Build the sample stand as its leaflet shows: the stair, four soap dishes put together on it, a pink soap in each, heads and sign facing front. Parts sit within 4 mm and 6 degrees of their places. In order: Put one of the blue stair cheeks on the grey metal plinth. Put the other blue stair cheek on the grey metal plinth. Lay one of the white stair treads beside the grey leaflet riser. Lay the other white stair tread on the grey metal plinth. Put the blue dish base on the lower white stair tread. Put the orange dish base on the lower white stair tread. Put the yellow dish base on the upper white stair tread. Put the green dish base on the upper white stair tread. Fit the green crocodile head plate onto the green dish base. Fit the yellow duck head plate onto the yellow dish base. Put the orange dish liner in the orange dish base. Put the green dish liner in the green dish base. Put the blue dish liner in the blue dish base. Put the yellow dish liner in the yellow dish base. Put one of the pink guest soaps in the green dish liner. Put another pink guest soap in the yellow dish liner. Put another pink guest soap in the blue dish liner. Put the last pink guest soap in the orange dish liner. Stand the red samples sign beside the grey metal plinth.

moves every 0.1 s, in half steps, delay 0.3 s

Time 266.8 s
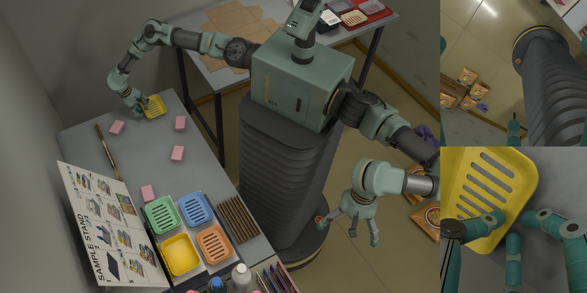C555 R396850555526596514415529456022t500481647i516510646m484509647e431747562 L579758369501600500401501484142t500582647i571459647m429459647e645721375

Rt500505500i496497500m505498500
Rt500505500i496497500m505498500
Rt500505500i496498500m505497500
Rt500501500i495497500m505497500
Ri495497499m505496499
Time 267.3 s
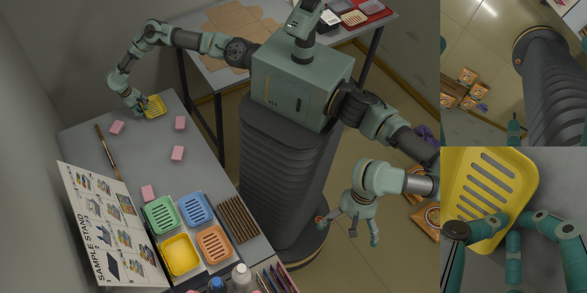C555 R396850555526596514415529456013t500486647i513507647m487507647e431747562 L579758369501600500401501484142t500582647i571459647m429459647e645721375

Ri494496499m506496499
Rt500503499i496497499m503497499
Rt500509496i492495495m508495495
Rt500515492i485491489m515491489
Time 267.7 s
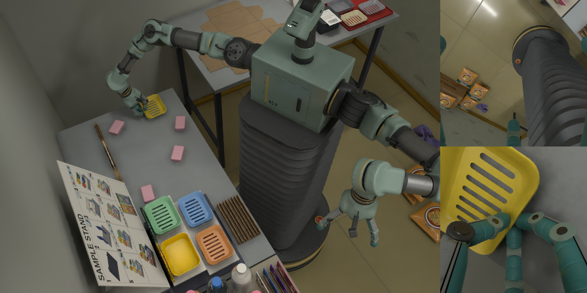C555 R396850555526596514415529456006t500487648i508505647m492505647e431747562 L579758369501600500401501484142t500582647i571459647m429459647e645721375

Rt500519489i480488484m520488484
R503488500498500501500t500518490i481489486m519488485
R504472499497498502500
R510452490498490504500
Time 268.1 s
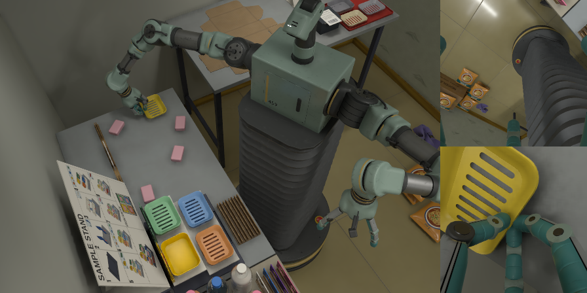C555 R396850555526596514415529456002t500488647i506504646m494504647e431747562 L579758369501600500401501484142t500582647i571459647m429459647e645721375

R522438476500478503500
R536434455498466501500
R550434437500456500500
R563436414500448500500
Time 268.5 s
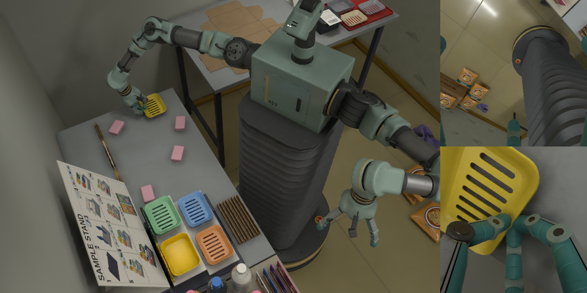C555 R397846554524596513416528454000t500489647i506504646m495504646e433742565 L579758369501600500401501484142t500582647i571459647m429459647e645721375

R575436393500438500500
R584438376500430500500
R587440366500426500500
R588444361500424500500
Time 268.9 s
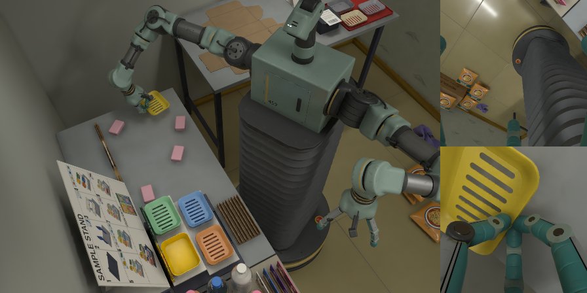C555 R405836544520596519430528435000t500489647i506504646m495504646e435736570 L579758369501600500401501484142t500582647i571459647m429459647e645721375

R585446358500424500500
R584450356500424500500e454548417
R582452353499424498500
R579454352500424500500
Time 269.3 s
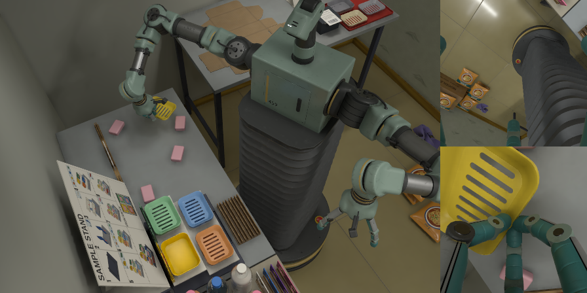C555 R418827522511596525462527412000t500489647i506504646m495504646e432739565 L579758369501600500401501484142t500582647i571459647m429459647e645721375

R578456351502424499500
R576458349502424499500
R572460347500424500500
R570462347500424500500
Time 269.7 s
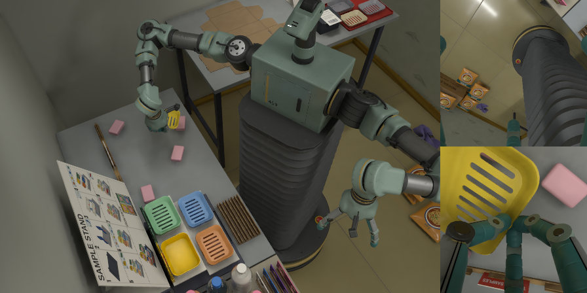C555 R431820498499596527502527404000t500489647i506504646m495504646e424747547 L579758369501600500401501484142t500582647i571459647m429459647e645721375

R567464346500424500500
R566464345500424500500
R563466344500424500500
R559468342499424498500
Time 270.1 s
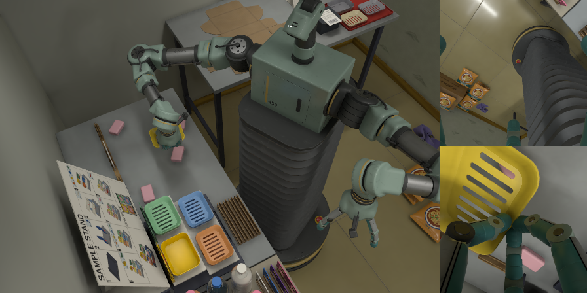C555 R441814476489596525537528411000t500489647i506504646m495504646e420751526 L579758369501600500401501484142t500582647i571459647m429459647e645721375

R556470342499424498500e543510342
R553472342499422498500e553520355
R552476340498422501500e560514361
R546478339498424501500
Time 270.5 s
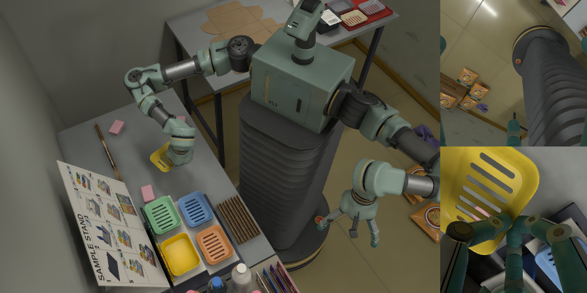C555 R451809451480596519571528435000t500489647i506504646m495504646e422751497 L579758369501600500401501484142t500582647i571459647m429459647e645721375

R544480339498424501500e569514385
R539484340497424500500e576528395
R534490343497426500500e580534404
R527494354497432500500e580540417
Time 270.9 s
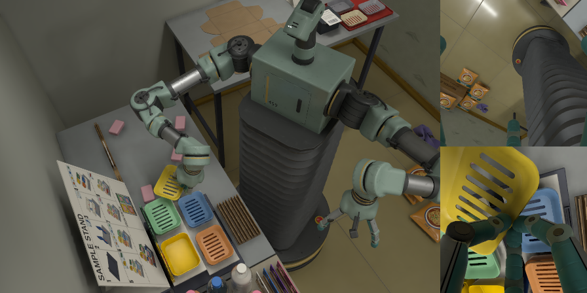C555 R460805420473596508593528476000t500489647i506504646m495504646e433753469 L579758369501600500401501484142t500582647i571459647m429459647e645721375

R519500370497440500500
R513508392497448500500
R509520413498454501500
R505526434498462501500
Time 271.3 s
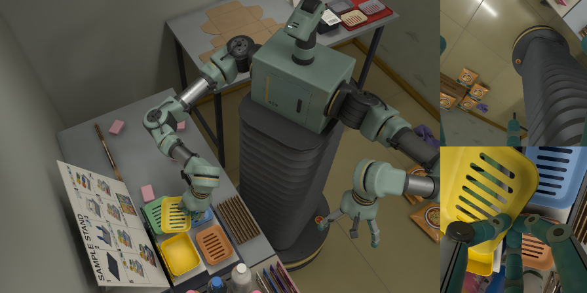C555 R465804397473596498596527510000t500489647i506504646m495504646e443756457 L580758369501600500401501484142t500582647i571459647m429459647e645721375

R504528452498470501500
R500520470496478501500
R499512486
hold
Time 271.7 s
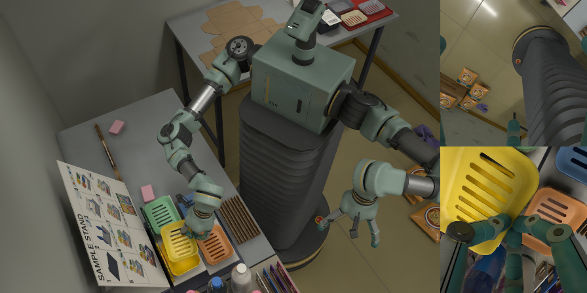C555 R468807379475596491589527538000t500489647i506504646m495504646e456765448 L579758369501600500401501484142t500582647i571459647m429459647e645721375

R498500501
hold
hold
R495504504503500498500
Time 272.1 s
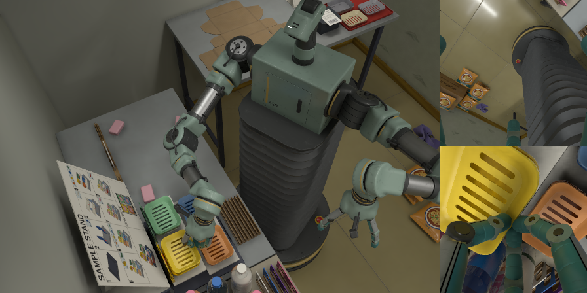C555 R468809376476596487586527544000t500489647i506504646m495504646e457767448 L579758369501600500401501484142t500582647i571459647m429459647e645721375

R492510503505500494500
R492516503
R495518504
R498514504
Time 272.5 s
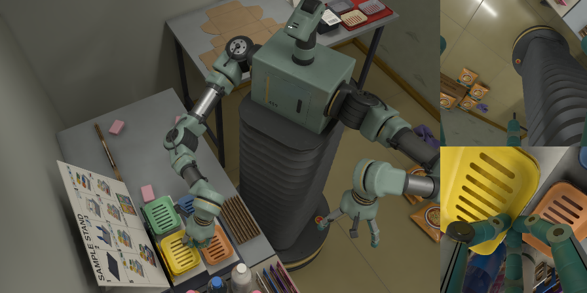C555 R467810376476596488586527544000t500489647i506504646m495504646e458767448 L579758369501600500401501484142t500582647i571459647m429459647e645721375

hold
hold
hold
hold
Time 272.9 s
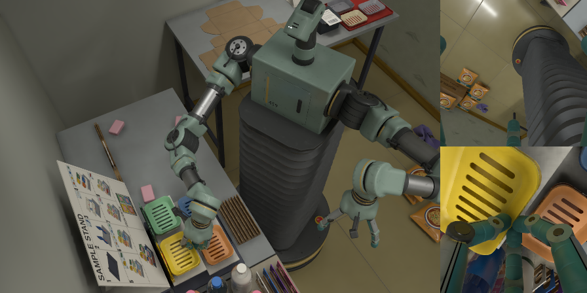C555 R467813376478597490586524545000t500489647i506504646m495504646e458768448 L579758369501600500401501484142t500582647i571459647m429459647e645721375

Ri482489487m518489487
Rt500513493i488492491m512492491
Rt500504497i499499497m501499497
Rt500497500i506503501m493503501
Rt500497500i507503501m493503501
Rt500497500m493503502
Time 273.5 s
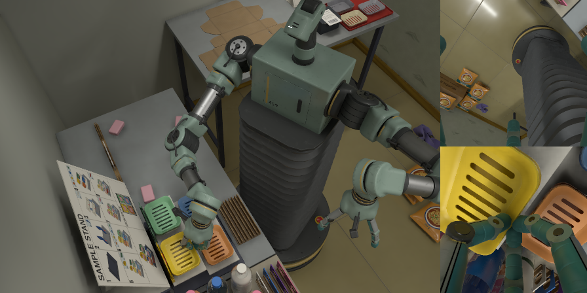C555 R467813376478597489586524545001t500488647i506504646m495504646e458769448 L579758369501600500401501484142t500582647i571459647m429459647e645721375

Ri506503502m493503502
Rm494503502
R499496506t500501500i501501501
R502486506t500501500m495503502
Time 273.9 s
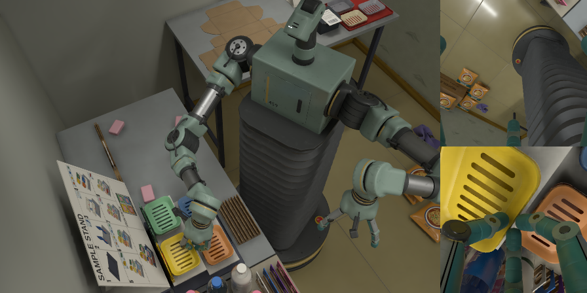C555 R467813376478597489586524545011t500485647i511506646m490506645e458769448 L579758369501600500401501484142t500582647i571459647m429459647e645721375

R505472506i499500500m496504502
R508460507m501500500
R509458508
R506468508m503498499
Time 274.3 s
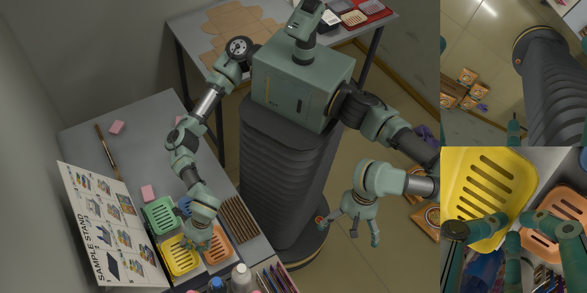C555 R467812376478597489586524545016t500485647i514508647m485508647e458768448 L579758369501600500401501484142t500582647i571459647m429459647e645721375

R504480505502498499500
hold
hold
hold
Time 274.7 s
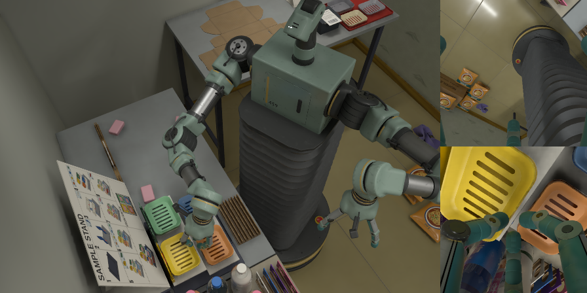C555 R468807377478597489586524545015t500485647i513508647m486508647e457765448 L579758369501600500401501484142t500582647i571459647m429459647e645721375

hold
hold
R499496506
R499496508
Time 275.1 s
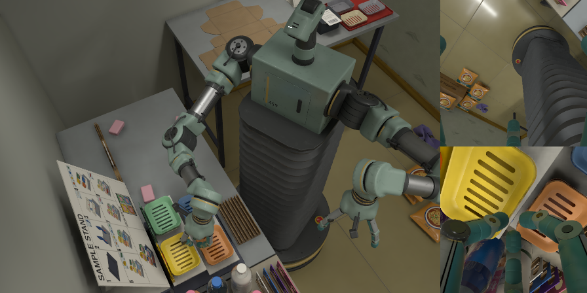C555 R468806376479597490586523546014t500485647i513508647m487507647e457764447 L579758369501600500401501484142t500582647i571459647m429459647e645721375

hold
R498498507
hold
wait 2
R493482518500504500500t500497500i502501499m497502500
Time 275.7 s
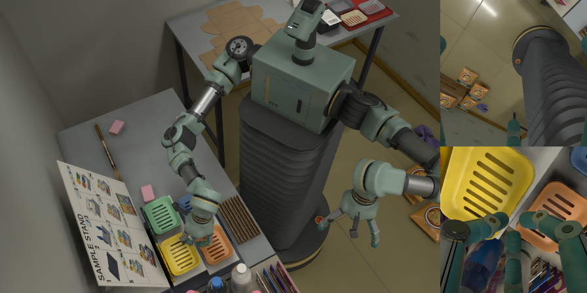C555 R468806377479597490586523546014t500485647i513508647m487507647e456764448 L579758369501600500401501484142t500582647i571459647m429459647e645721375

R484470535499506498500t500488500i510505499m490506500
R473462553500510497500t500480500i517509500m483510500
R462468572500512497500t500477500i522513500m478513500
R448476594502514496500t500478500i520512500m480512500e430484566
R433484616502516496500t500486500e418490590
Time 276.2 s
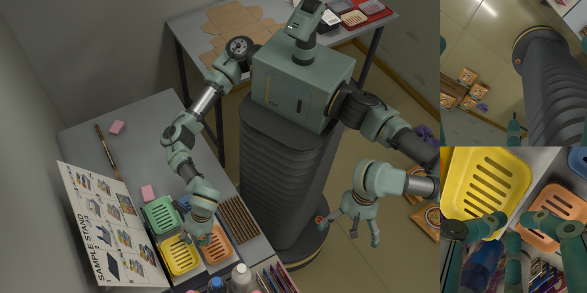C555 R466804380479597490587523544027t500478647i518510646m482511646e452762450 L580758369501600500401501484142t500582647i571459647m429459647e645721375

R420494636504518495500e410492613
R411502648502522493500e412496629
R409508654504522492500e420504643
R409512654504522492500
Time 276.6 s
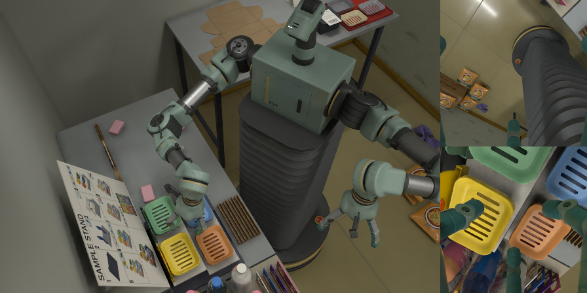C555 R458800394480598492590521537076t500453647i539523646m460523647e439759464 L579758369501600500401501484142t500582647i571459647m429459647e645721375

R408516653502522493500
R409520652502522493500
R406522651502522493500
R406524651502522493500e482512659
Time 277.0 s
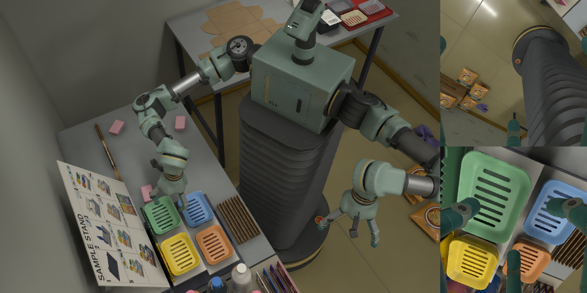C555 R443802418483598495595517526079t500452647i541524646m459524646e426760488 L579758369501600500401501485142t500582647i571459647m429459647e645721375

R406528651501522494500
R409530652501522494500
R408530650501522494500
R408530650501522494500
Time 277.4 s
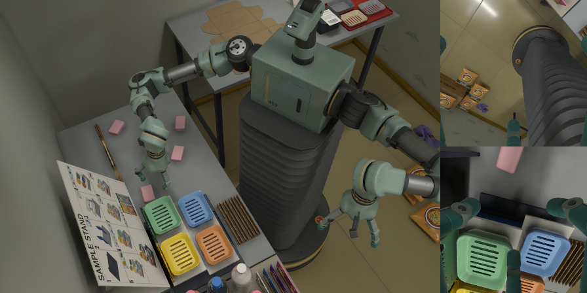C555 R428806442487599498598513514079t500452647i541524646m459524646e422761515 L579758369501600500401501484142t500582647i571459647m429459647e645722375

R407534648501522494500
R408536647501524494500
R408538647501522494500
R410540646499522496500 L501498502
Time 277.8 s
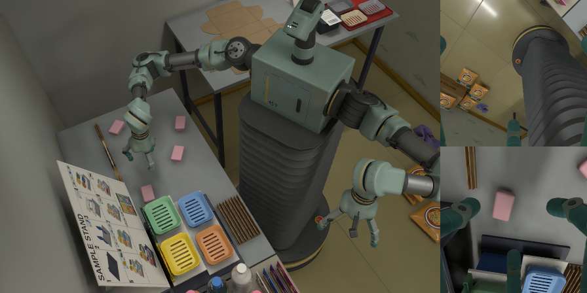C555 R415811464490599499599510503079t500452647i541524646m459524646e423760534 L579758369501600500401501484142t500582647i571459647m429459647e645722375

R410544646499522496500
R410546646499522496500
R410548643499522496500
R415552640499522496500
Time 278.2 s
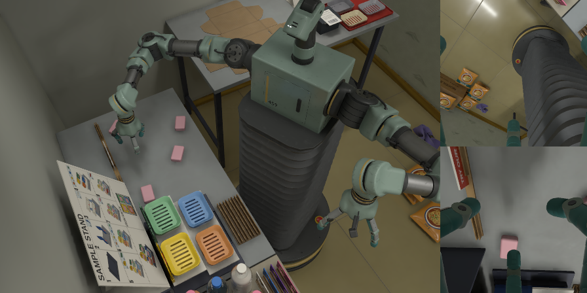C555 R398818490494600501599506489079t500452647i541524646m459524646e429750556 L579758369501600500401501484142t500582647i571459647m429459647e645722375

R423554626499520496500
R433554611498518497500
R446554588499514498500
R460552570499512498500
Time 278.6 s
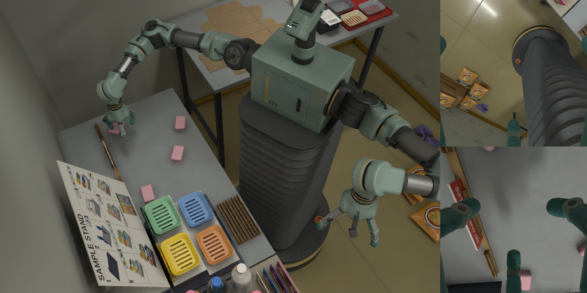C555 R384827513498600501597503477079t500452647i541524646m459524646e431746562 L579758369501600500401501484142t500582647i571459647m429459647e645722375

R473546551500510500500
R484538535500508500500
R490524520
hold
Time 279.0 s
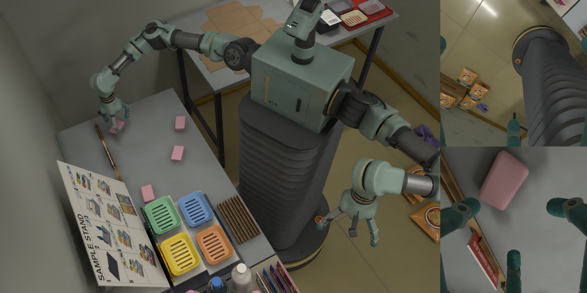C555 R375835526499600500595500469079t500452647i541524646m459524646e431749561 L579758369501600500401501484142t500582647i571459647m429459647e645722375

hold
hold
hold
hold
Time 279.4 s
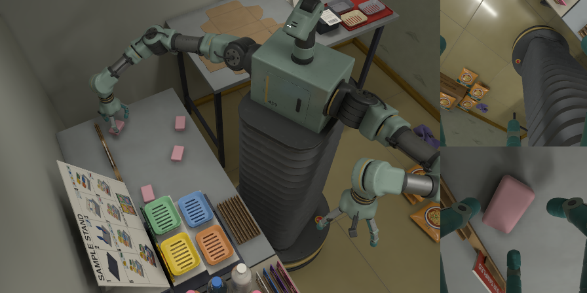C555 R372841530500600500594500466079t500452647i541524646m459524646e431753559 L579758369501600500401501484142t500582647i571459647m429459647e645722375

hold
R503496498
R505496496
hold
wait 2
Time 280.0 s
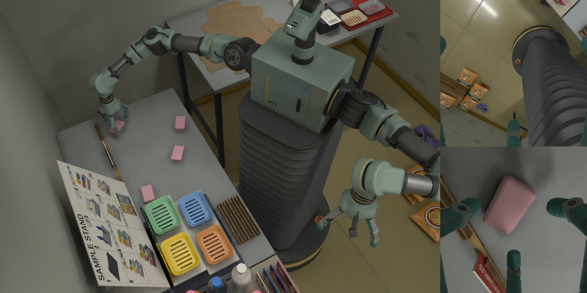C555 R372841530500600500594500466079t500452647i541524646m459524646e431753559 L579758369501600500401501484142t500582647i571459647m429459647e645722375

R502510503
R502522503
R502534503502500499500
R503536500
R503534500
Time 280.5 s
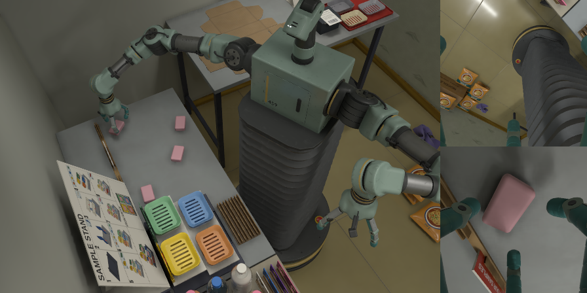C555 R373841530500600500594500466079t500452647i541524646m459524646e431753559 L579758369501600500401501484142t500582647i571459647m429459647e645722375

R503528500
hold
R503508500
R503500500
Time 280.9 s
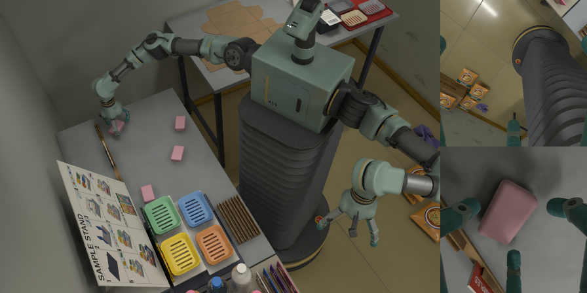C555 R373847530500600500594500466079t500452647i541524646m459524646e431758557 L579758369501600500401501484142t500582647i571459647m429459647e645722375

hold
hold
Rt500504500i496498500m503498500
Rt500505500i496497500m504497500
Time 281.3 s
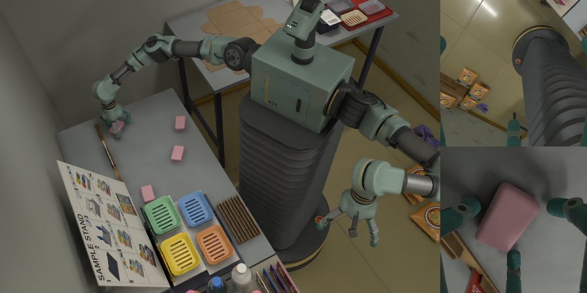C555 R373849530500600501594500466079t500452647i541524646m459524646e431760556 L579758369501600500401501484142t500582647i571459647m429459647e645722375

Rt500505500i496497500m504497500
Rt500505500i496497500m504497500
Rt500505500i496498500m504498500
Rt500506500i496498500m504498500
Rt500506500i496498500m504498500
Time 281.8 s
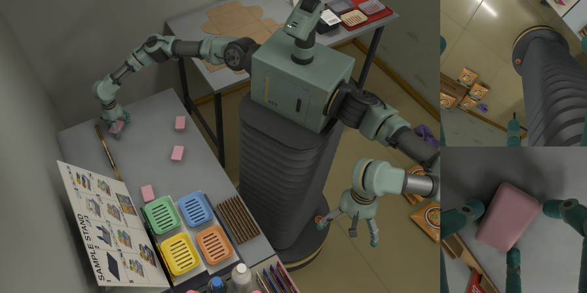C555 R373849530500600501594500466069t500458647i537521646m463521647e431760556 L579758369501600500401501484142t500582647i571459647m429459647e645722375

Rt500501500i499500500m501499500
Rt500505499i494496499m506496499
Rt500509497i489493497m512493497
R503494500t500512496i485491495m515491495
R504480499i487491496m512492496
R506462495500498500500t500515496i489489496m507493498
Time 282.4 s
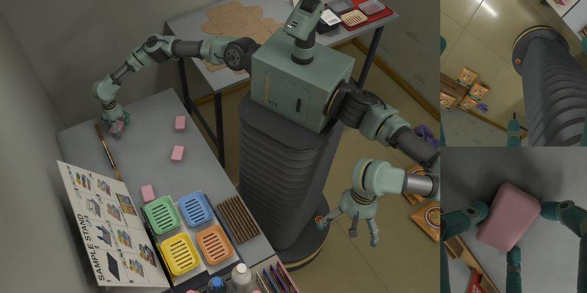C555 R373849530500600501594500466062t500462647i534520647m466520647e431760556 L579758369501600500401501484142t500582647i571459647m429459647e645722375

R513446480500494500500t500514497i492487497m503494499
R524438459500490500500
R538430431498484501500i493486497m502493499
R553428407500480500500
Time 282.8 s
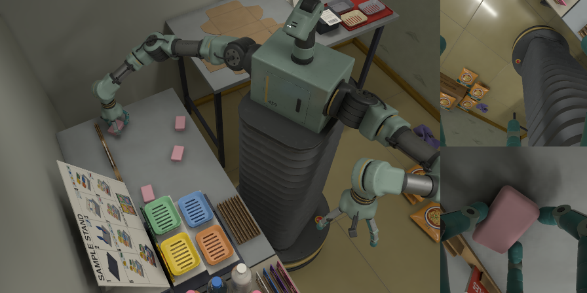C555 R373847530500600501594500466053t500462646i528520645m475517644e431758557 L579758369501600500401501484142t500582647i571459647m429459647e645722375

R566426385499478498500i493485496
R573428372499476498500
R576430362500474500500
R578432358500472500500i494486496m500494499
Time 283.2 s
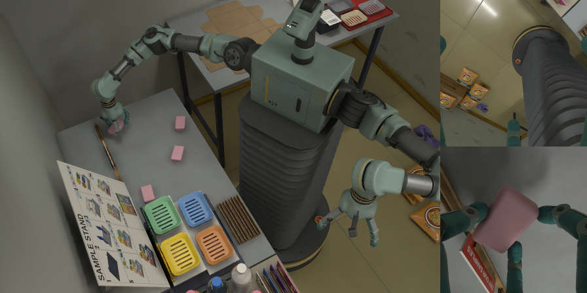C555 R379836518500600501597500475053t500461647i528519646m474516645e430751559 L579758369501600500401501484142t500582647i571459647m429459647e645722375

R580434357500472500500
R581438356499472498500
R581442356500472500500
R580444354500472500500i494486497m499493500
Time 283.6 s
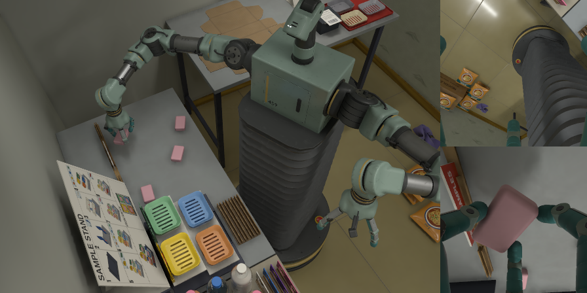C555 R391825496500600501599500489053t500461647i529518646m475516645e428754553 L579758369501600500401501484142t500582647i571459647m429459647e645722375

R582444353500472500500
R582446353500472500500
R583450352500474500500
R583452352499474498500
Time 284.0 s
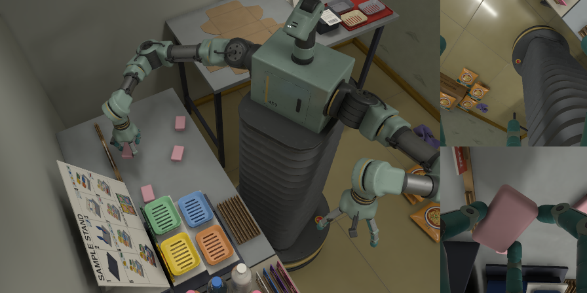C555 R402817476500600501600500503053t500461647i529518646m474516645e425758542 L579758369501600500401501484142t500582647i571459647m429459647e645722375

R583456352499474498500i494487497m498493499
R583458352497472500500
R582464353498472501500
R580470357498474501500
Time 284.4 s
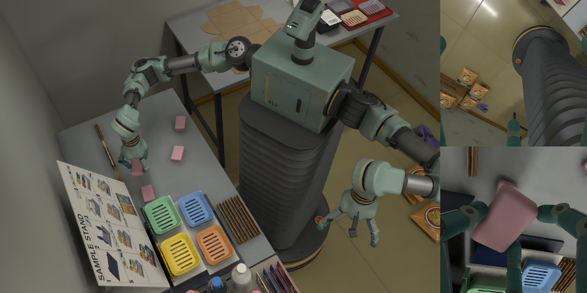C555 R415810451500600501598500518054t500461647i529518646m474516646e422761521 L579758369501600500401501484142t500582647i571459647m429459647e645722375

R572480370500476500500e538500358
R564490386500480500500e544508376
R552502410498484501500
R540512430498486501500
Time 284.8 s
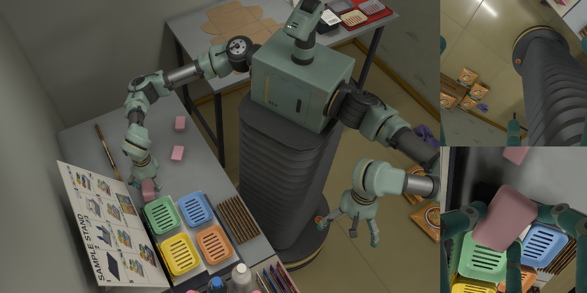C555 R430804424500600500594500534054t500460647i529518646m473515646e425759490 L579758369501600500401501484142t500582647i571459647m429459647e645722375

R528522451498488501500
R522524466
R513518480497494500500
hold
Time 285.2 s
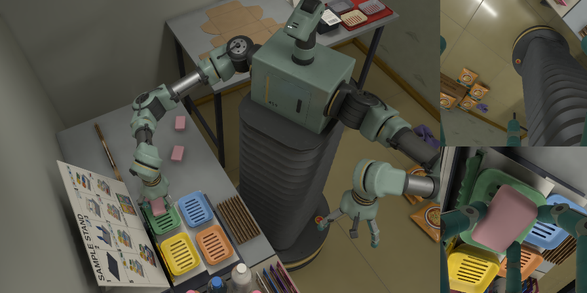C555 R438804409500600501590500543054t500460647i529518646m473515646e431761477 L579758369501600500401501484142t500582647i571459647m429459647e645721375

hold
R501498504500500500500
hold
hold
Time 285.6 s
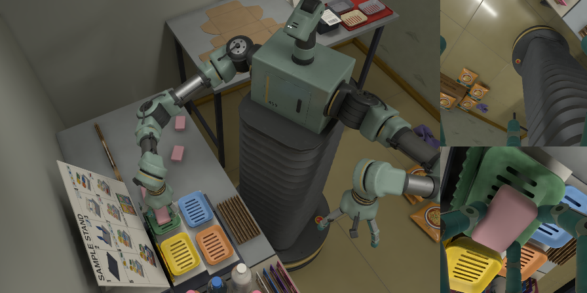C555 R440808405500600500589500546054t500460647i529518646m473515646e433763474 L579758369501600500401501484142t500582647i571459647m429459647e645721375

hold
hold
hold
R496498505
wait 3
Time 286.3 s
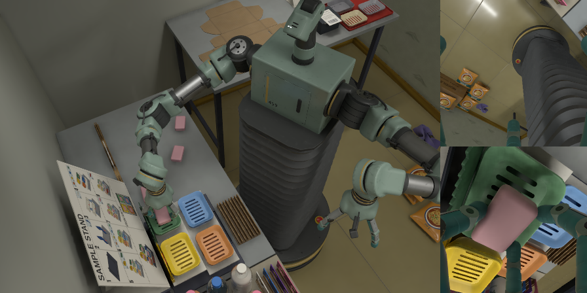C555 R440808405500600500589500546054t500460647i529518646m473515646e433763474 L579758369501600500401501484142t500582647i571459647m429459647e645721375

hold
R500506507498494501500
R500516510498488504500
R500524510498486504500
R499524508
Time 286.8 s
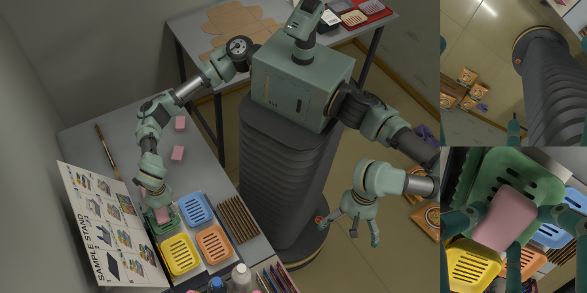C555 R440808406500600500589500546054t500460647i529518646m473515646e433763475 L579758369501600500401501484142t500582647i571459647m429459647e645721375

R500518507498494501500
R501508504
hold
hold
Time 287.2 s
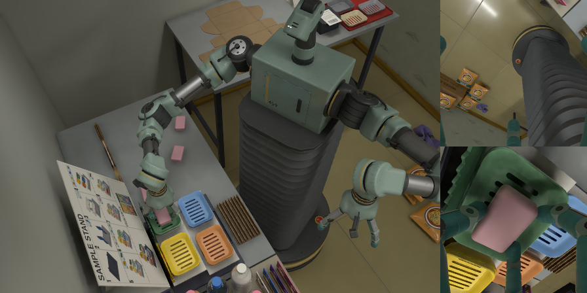C555 R440812407498600499586502552054t500460647i529518646m473515646e434767476 L579758369501600500401501484142t500582647i571459647m429459647e645721375

hold
Rt500508498i496494499m499497500
Rt500499500i499500500m501500500
Rt500499500i501501500m499501500
Rt500498500i503501500m497501500
Rt500497500i504501500m496502500
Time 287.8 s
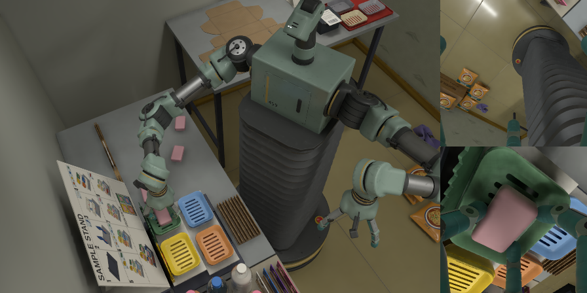C555 R440813407498600499585502552054t500460647i529519646m473515646e434768476 L579758369501600500401501484142t500582647i571459647m429459647e645721375

Rt500496500i506502500m492504500
Rt500498499i505501500
Rt500502499m495503500
R501490504m497502501
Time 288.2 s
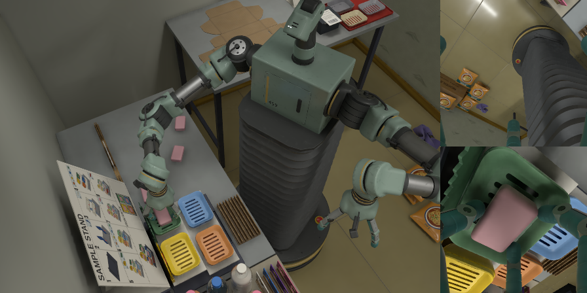C555 R440813407498600499585502552061t500456647i531520646m470517646e434768476 L579758369501600500401501484142t500582647i571459647m429459647e645721375

R501478504t500502500i502500500m498501501
R502464506
R504458505
R504462505
